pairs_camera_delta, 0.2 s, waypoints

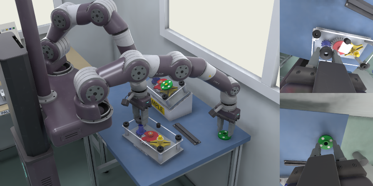R 369 162 1513, 5 84 54, 72 35 -61, 42. L 4 110 1500, 5 84 54, 64 39 -66, 42. Base. Camera 998, -4 -84 -54

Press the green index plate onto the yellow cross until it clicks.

R: position x=+1 y=+8 z=+7 rotation rx=+0.0 ry=+0.0 rz=-0.1 | L: position x=+1 y=+6 z=+5 rotation rx=+0.1 ry=+0.0 rz=+0.1 grip=-10 | base forward=+0 left=+0 turn_left=+0.0
